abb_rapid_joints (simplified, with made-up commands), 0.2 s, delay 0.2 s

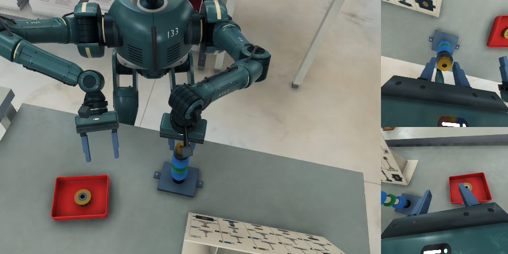R joints 135 47 -123 127 -118 61 85, 502 -167 169, 77 6 -63, 8 -100 0, 67. L joints 112 11 -87 61 106 -107 -142, 520 54 224, -1 0 -100, -26 -97 0, 42. Torso joints 245. Base. Camera 964 -27 1037, -53 12 -84, 11 99 7
T_ROB_R: MoveAbsJ [134.6,47.2,-122.8,127.3,-117.7,60.6,85.1], v10, fine, tool0;
T_ROB_R: g_MoveTo 66.5;
T_ROB_L: MoveAbsJ [112.4,11.1,-86.5,60.9,106.3,-107.4,-142.1], v10, fine, tool0;
T_ROB_L: g_MoveTo 42.0;
Set_torso [244.6];
Set_base [0.0,0.0,0.0];

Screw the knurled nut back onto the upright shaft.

T_ROB_L: MoveAbsJ [113.9,10.9,-89.5,60.6,108.7,-106.1,-101.4], v60, fine, tool0;
Set_base [-0.2,0.0,0.0];
